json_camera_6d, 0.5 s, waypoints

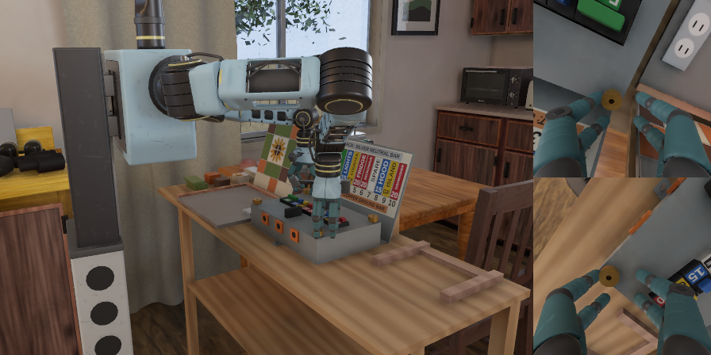R 144 123 1132, 1 97 25, 24 -25 94, 44, tips 18 -34 132, 19 26 131, -19 24 131, -19 -25 131. L 124 31 1470, 2 97 26, -81 -14 57, 40, tips 19 25 131, 19 -32 132, -19 -25 131, -19 24 131. Base. Camera 497, -2 -96 -26
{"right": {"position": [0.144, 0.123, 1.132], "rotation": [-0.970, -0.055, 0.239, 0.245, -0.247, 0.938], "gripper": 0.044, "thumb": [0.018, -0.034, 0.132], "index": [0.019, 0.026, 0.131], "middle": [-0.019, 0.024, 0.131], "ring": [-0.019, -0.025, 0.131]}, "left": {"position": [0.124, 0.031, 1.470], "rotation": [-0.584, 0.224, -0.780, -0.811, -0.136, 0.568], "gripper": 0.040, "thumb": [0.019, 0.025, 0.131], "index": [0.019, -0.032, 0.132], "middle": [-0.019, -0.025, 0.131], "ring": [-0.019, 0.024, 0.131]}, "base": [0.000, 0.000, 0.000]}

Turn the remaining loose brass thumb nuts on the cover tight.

{"right": {"position": [0.104, 0.130, 1.103], "rotation": [-0.969, -0.050, 0.243, 0.247, -0.257, 0.934], "gripper": 0.034, "thumb": [0.018, -0.025, 0.131], "index": [0.019, 0.025, 0.131], "middle": [-0.019, 0.025, 0.131], "ring": [-0.019, -0.024, 0.131]}, "left": {"position": [0.136, 0.042, 1.427], "rotation": [-0.586, 0.222, -0.779, -0.810, -0.140, 0.569], "gripper": 0.033, "thumb": [0.019, 0.025, 0.131], "index": [0.019, -0.025, 0.131], "middle": [-0.019, -0.024, 0.131], "ring": [-0.019, 0.025, 0.131]}, "base": [0.000, 0.000, 0.002]}
